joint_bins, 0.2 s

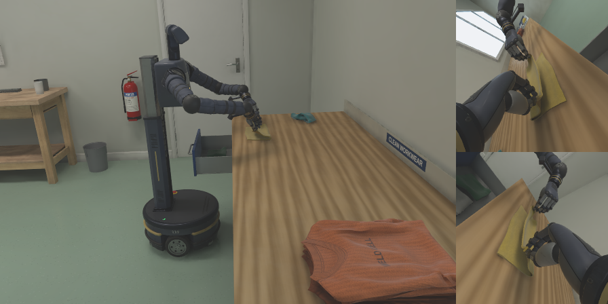R joints 61 65 -76 97 125 -44 -90, 524 -220 867, 33 24 -91, -3 97 24, 0, tips 17 43 122, 22 58 126, 4 52 124, -13 50 122, -28 53 110. L joints 49 38 -63 105 72 -45 -39, 516 17 865, 34 -21 -92, -3 97 -23, 0, tips 15 -46 121, 21 -58 125, 4 -54 124, -13 -52 122, -27 -55 109. Torso joints 665. Base. Camera 479 -2319 1490, -5 94 -34, 100 4 -4

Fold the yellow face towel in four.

122 133 125 137 122 136 129 0 128 128 128 128 128 128 128 128 128 128 128 128 128 128 128 122 130 125 135 116 129 135 0 128 128 128 128 128 128 128 128 128 128 128 128 128 128 128 128 128 128 128
